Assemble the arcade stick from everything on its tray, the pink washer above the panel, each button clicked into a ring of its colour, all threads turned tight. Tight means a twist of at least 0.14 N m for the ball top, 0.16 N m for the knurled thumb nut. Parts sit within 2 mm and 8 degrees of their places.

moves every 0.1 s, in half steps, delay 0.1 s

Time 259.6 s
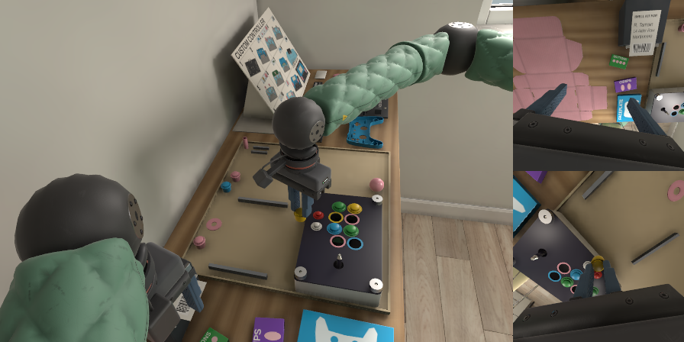C540 R515634375499600500426499567018e613588451 L465601293500600500553500585110e509565176

R578500517
R563504514
R540510508
R521512505
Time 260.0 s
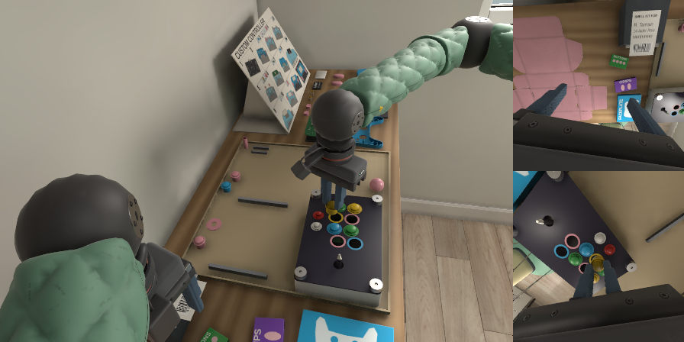C540 R530635378500600500426500567018e626589459 L465601293500600500553500585110e509565176

R511510502
hold
R503500499
hold
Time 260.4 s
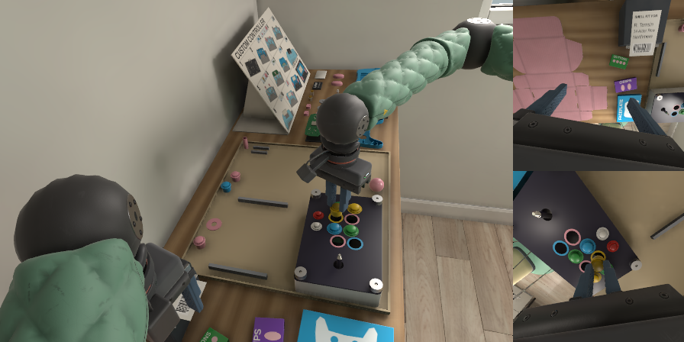C540 R532637378500600500426500567018e628590460 L465601293500600500553500585110e509566176

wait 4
R503498499
hold
hold
hold
R502502501
R502508501
R503508499
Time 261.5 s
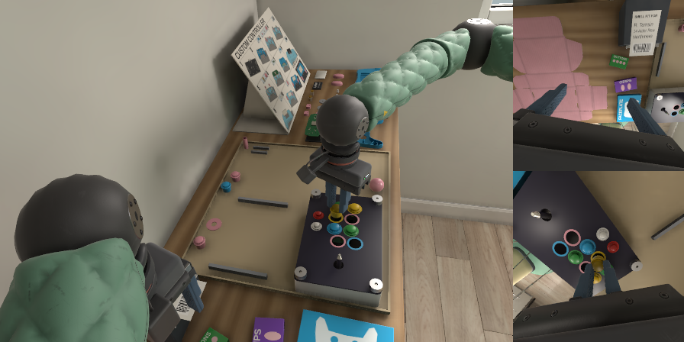C540 R532638378500600500426500567018e628591460 L465601293500600500553500585110e509565176

R503506499
R503506499
R503506499
R503506499
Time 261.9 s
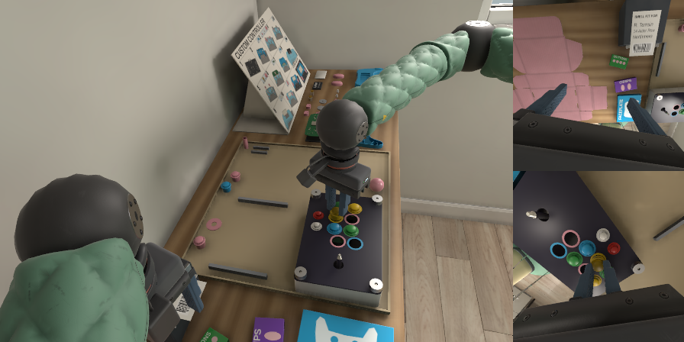C540 R532640378500600500426500567018e628592460 L465601293500600500553500585110e509565176

R502506501
R502504501
hold
R503498499
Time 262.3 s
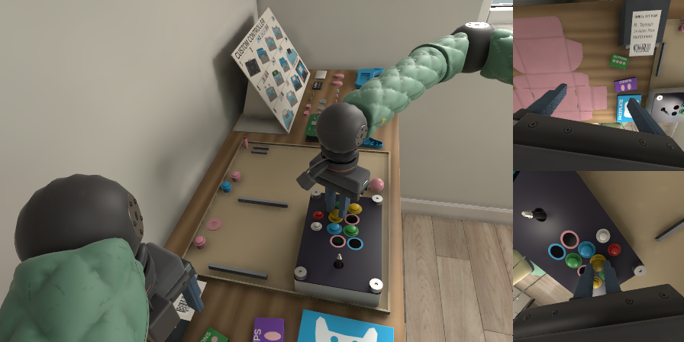C540 R532642378500600500426500567018e628593460 L465601293500600500553500585110e509565176

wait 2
R503504499
R503512499
R502516501
R502516501
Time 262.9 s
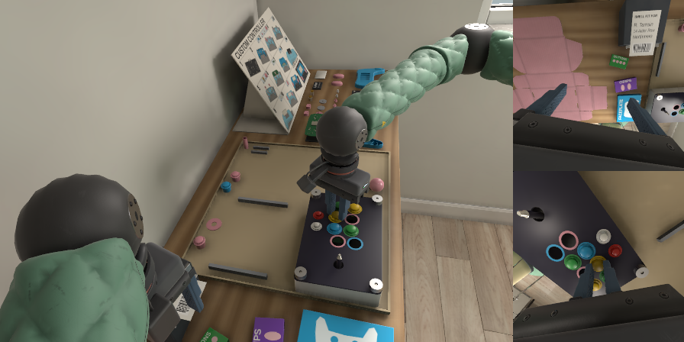C540 R532644378500600500426500567018e628594460 L465601293500600500553500585110e509566176

R504518501
R504524501
R503524499
R503526499
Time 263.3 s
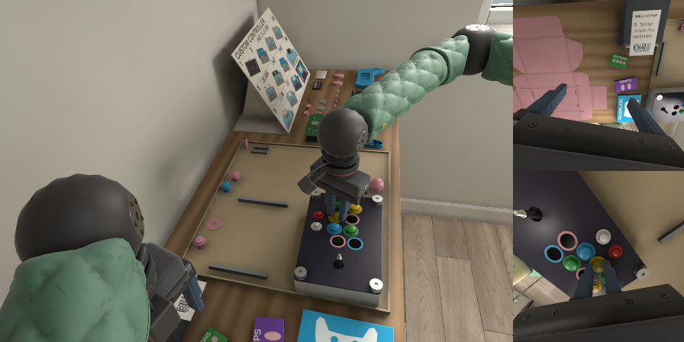C540 R532644378499600500426499567018e628595460 L465601293500600500553500585110e508565176

R503518499
R503510499
R503502499
R503496499
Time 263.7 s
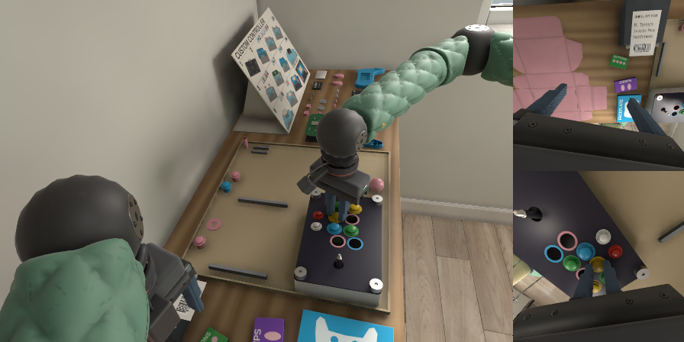C540 R532645378500600500426500567018e628595460 L465602293501600500553500585110e508566176

R503494499
hold
R503492499
hold
hold
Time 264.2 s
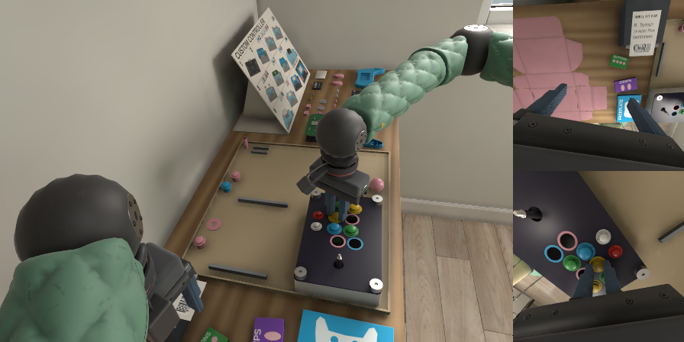C540 R532644378500600500426500567018e628594460 L465601293500600500553500585110e509566176

R503492499499500502510
R503492499499500502507
hold
hold
R502494501
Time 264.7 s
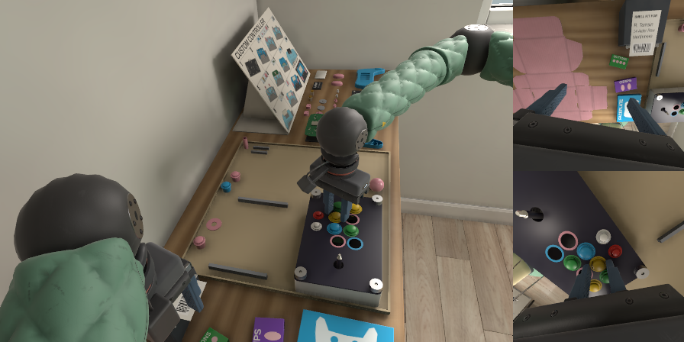C540 R532644378500600500426500567025e628594460 L465601293500600500553500585110e509565176

R502484501500498500500
R490476500500490500507e482486490
R467476499500478500500
R442480497500462500500
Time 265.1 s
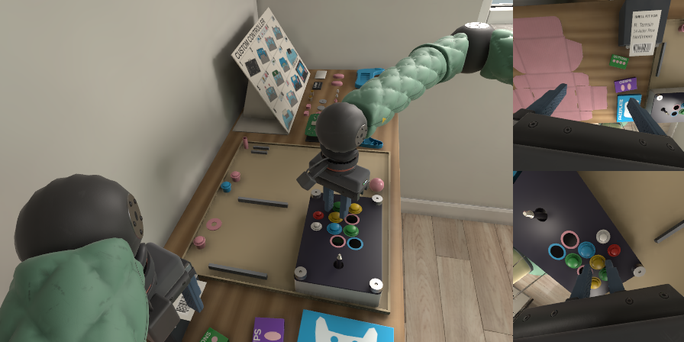C540 R531641378500600500424500564025e627592459 L465601293500600500553500585110e509565176

R423488496500448500500
R406490496500440500500
R400492497500436500500
R401492496502434501500
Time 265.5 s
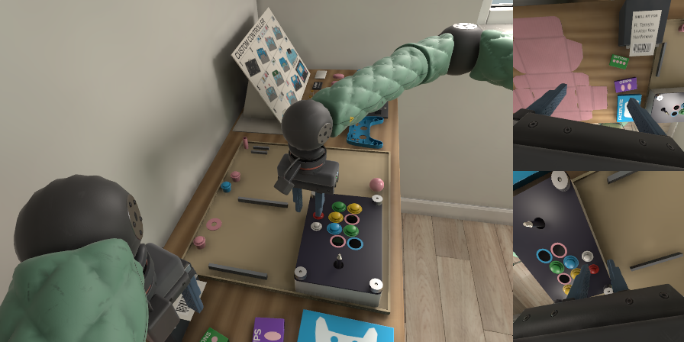C540 R514638377500600500406501533032e615590452 L465601293500600500552500585110e509565176

R401494496501434503500
R403498497501434503500
R400502497499434502500
R401506496499436502500
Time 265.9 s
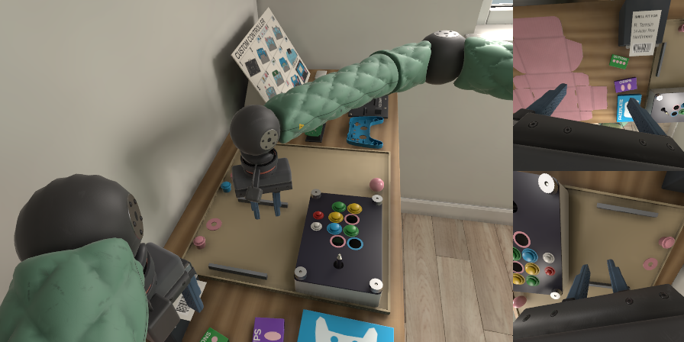C540 R492638376501600500401501483032e601589441 L465601293500600500553500585110e509565176

R401510496501436503500
R404512495501436503500
R406514496501438503500
R422518498501448503500
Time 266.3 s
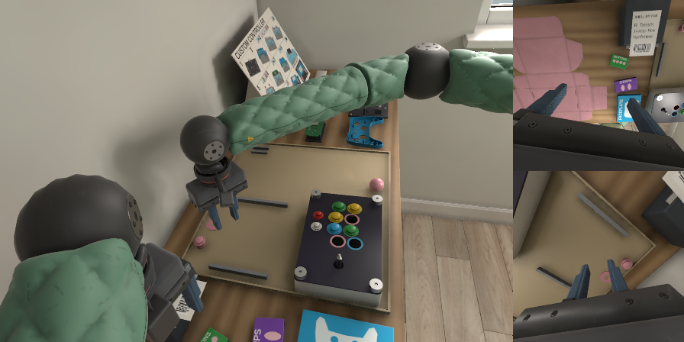C540 R469640375501600499421500439032e586588425 L465601293500600500552500585110e509565176

R441518498502458501500
R461518500502472501500
R480516501501486503500
R493510503501494503500
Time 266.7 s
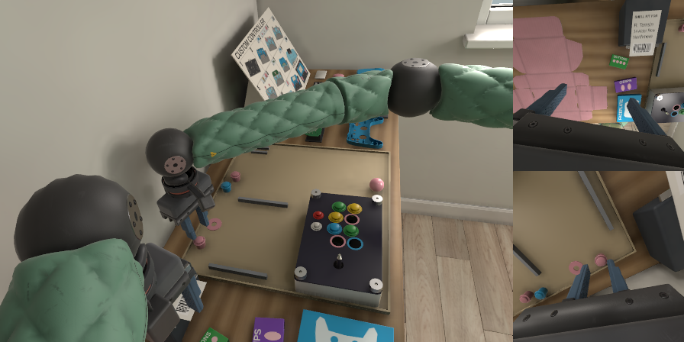C540 R455645375501600500445500417032e577589412 L465601293500600500553500585110e509565176

R499504502
hold
hold
hold
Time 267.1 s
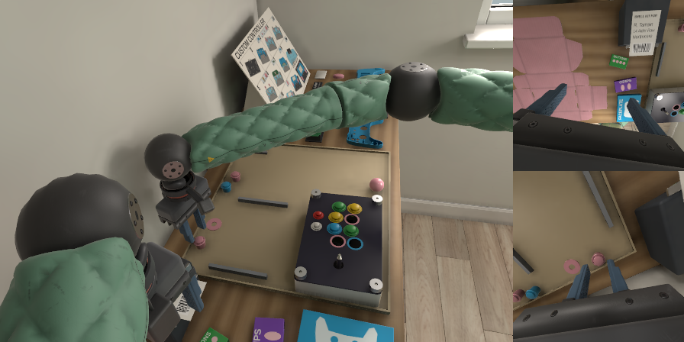C540 R453647375500600500447500415032e576590411 L465601293500600500553500585110e509565176

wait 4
R504496501
hold
hold
hold
R504506501
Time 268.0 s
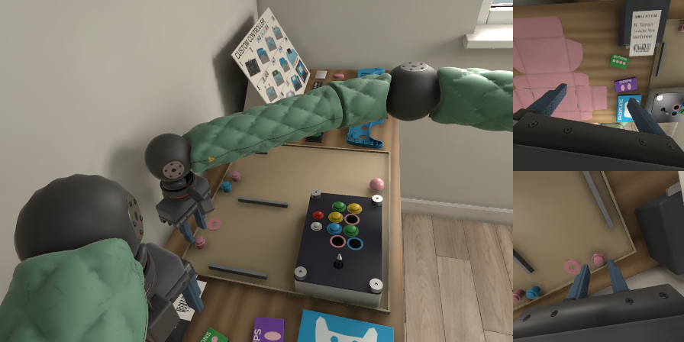C540 R453647375500600500447500415032e576590411 L465601293500600500553500585110e509565176

R507514500
R504518501
R504516501
R504512501
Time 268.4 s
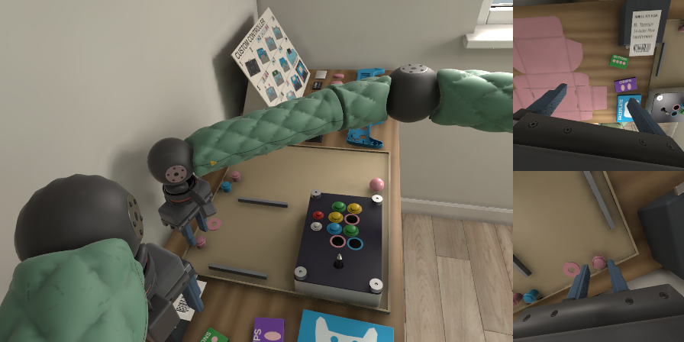C540 R454650375500600500447500415032e576592411 L465601293500600500553500585110e509565176

R503506499
hold
R503498499
R503498502500500500468
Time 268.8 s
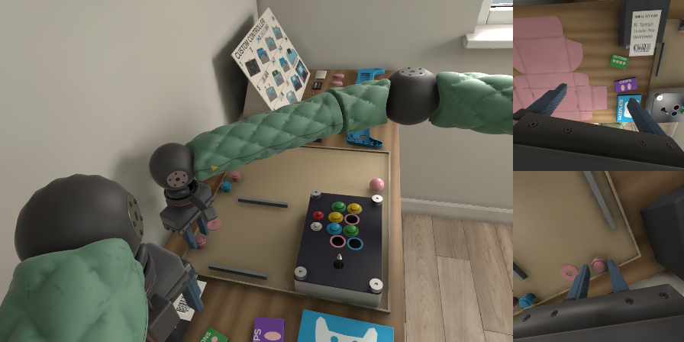C540 R454652375500600500447500415032e576593411 L465601293500600500553500585110e509565176

hold
hold
hold
hold
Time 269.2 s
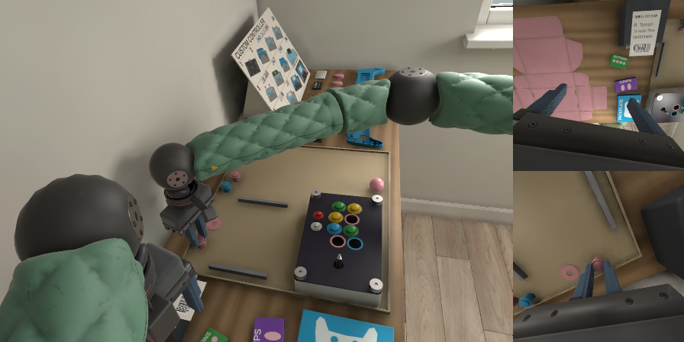C540 R454652375500600500447500415018e576593411 L465601293500600500553500585110e509565176

hold
R506486499
R514476497
R532468495500504500500
R551466493500508500500
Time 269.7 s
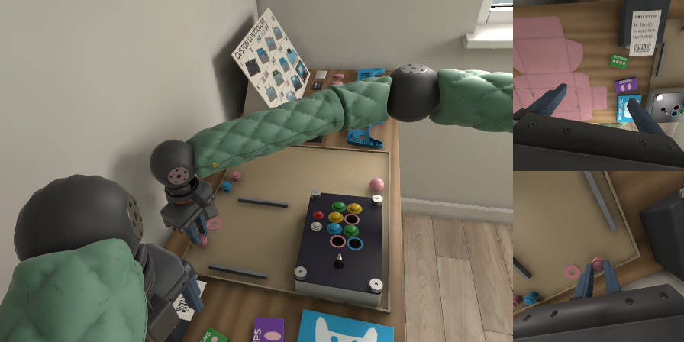C540 R456650374500600500447500415018e577592412 L465601293500600500553500585110e509565176

R570464490500510500500
R587464486500510500500
R593464484498512499500
R595468485498512499500
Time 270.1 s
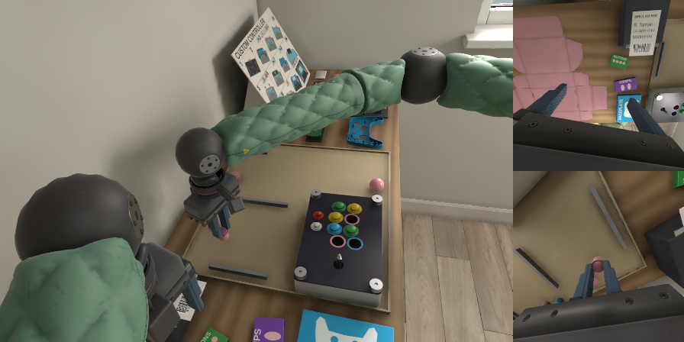C540 R471643372499600501441500420018e585589424 L465601293500600500553500585110e509565176

R595472485498512499500
R595476485498512499500
R593480484498512499500
R595482485499512497500
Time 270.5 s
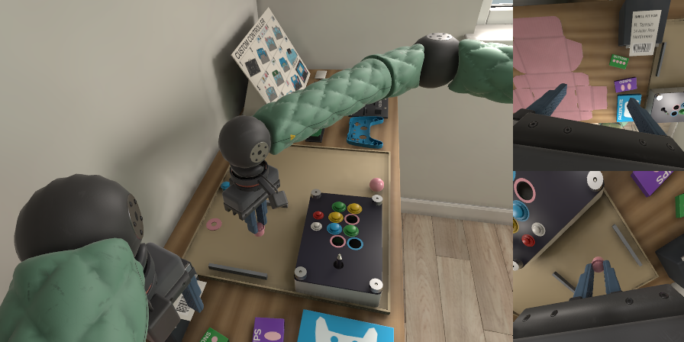C540 R491637368499600500433499425018e597587437 L465601293500600500553500585110e509565176

R598484484499512497500
R599486483498512499500
R596490483498514499500
R595494485500514500500
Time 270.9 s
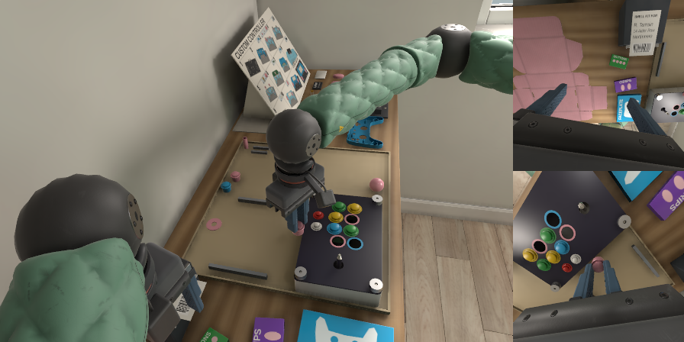C540 R512634365499600500427499432018e607587446 L465601293500600500553500585110e509565176

R581500487501510498500
R563506490499508497500
R542510492
R522512496
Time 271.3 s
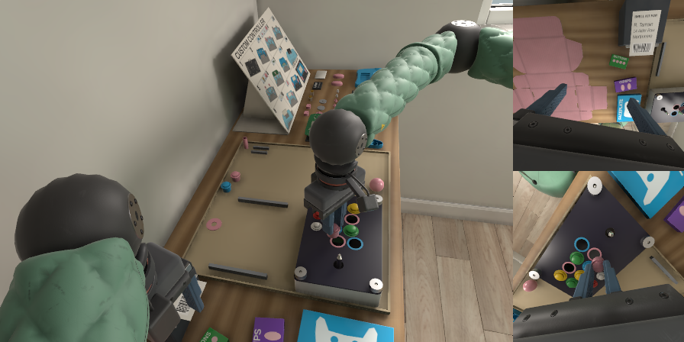C540 R528635362500600500422500438018e615588452 L465601293500600500553500585110e509565176

R511510498500502500500
R506504499
hold
R503498502
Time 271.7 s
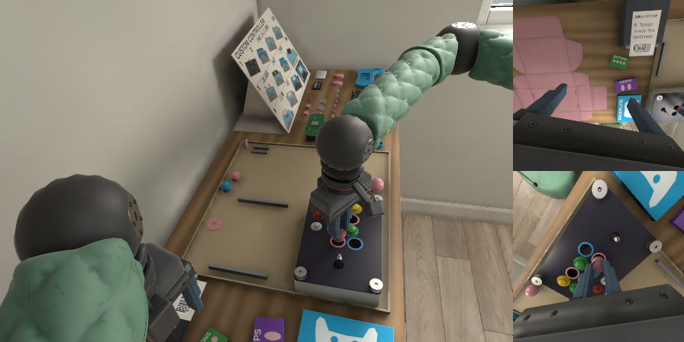C540 R530637362500600500421500438018e616589453 L465601293500600500553500585110e509565176

hold
hold
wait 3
R501498498
hold
